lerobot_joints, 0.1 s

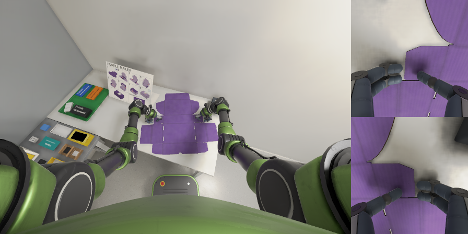R joints 10 26 50 45 -89 72, 593 -217 4, -1 11 -99, 3 -99 -11, 26, tips 0 -22 129, 12 21 131, -12 21 131. L joints 5 20 59 46 -85 80, 579 167 4, 0 -10 -99, 3 -99 10, 26, tips 0 22 129, 12 -21 130, -12 -21 130. Torso joints 737. Base. Head 0 60. Camera 102 0 906, 50 0 -87, 0 -100 0
{"right_j1.pos": 10.0, "right_j2.pos": 25.9, "right_j3.pos": 50.4, "right_j4.pos": 45.0, "right_j5.pos": -88.8, "right_j6.pos": 71.9, "right_grip.pos": 21, "right_thumb_x.pos": 0.0, "right_thumb_y.pos": -21.9, "right_thumb_z.pos": 129.4, "right_index_x.pos": 11.5, "right_index_y.pos": 21.3, "right_index_z.pos": 130.6, "right_middle_x.pos": -11.5, "right_middle_y.pos": 21.3, "right_middle_z.pos": 130.6, "left_j1.pos": 4.7, "left_j2.pos": 20.4, "left_j3.pos": 58.9, "left_j4.pos": 46.2, "left_j5.pos": -84.7, "left_j6.pos": 80.4, "left_grip.pos": 21, "left_thumb_x.pos": 0.0, "left_thumb_y.pos": 22.3, "left_thumb_z.pos": 129.3, "left_index_x.pos": 11.5, "left_index_y.pos": -20.9, "left_index_z.pos": 130.3, "left_middle_x.pos": -11.5, "left_middle_y.pos": -20.9, "left_middle_z.pos": 130.3, "t1.pos": 736.7, "forward.pos": 0.0, "left.pos": 0.0, "turn_left.pos": 0.0, "pan.pos": -0.1, "tilt.pos": 59.9}

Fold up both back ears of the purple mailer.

{"right_j1.pos": 9.3, "right_j2.pos": 26.0, "right_j3.pos": 49.2, "right_j4.pos": 45.3, "right_j5.pos": -87.3, "right_j6.pos": 71.5, "right_grip.pos": 21, "right_thumb_x.pos": 0.0, "right_thumb_y.pos": -22.1, "right_thumb_z.pos": 129.5, "right_index_x.pos": 11.5, "right_index_y.pos": 21.6, "right_index_z.pos": 130.7, "right_middle_x.pos": -11.5, "right_middle_y.pos": 21.6, "right_middle_z.pos": 130.7, "left_j1.pos": 3.9, "left_j2.pos": 20.7, "left_j3.pos": 57.3, "left_j4.pos": 46.4, "left_j5.pos": -83.1, "left_j6.pos": 79.9, "left_grip.pos": 21, "left_thumb_x.pos": 0.0, "left_thumb_y.pos": 22.7, "left_thumb_z.pos": 129.3, "left_index_x.pos": 11.5, "left_index_y.pos": -20.9, "left_index_z.pos": 130.2, "left_middle_x.pos": -11.5, "left_middle_y.pos": -20.9, "left_middle_z.pos": 130.2, "t1.pos": 736.7, "forward.pos": 0.1, "left.pos": 0.0, "turn_left.pos": 0.0, "pan.pos": -0.1, "tilt.pos": 59.9}
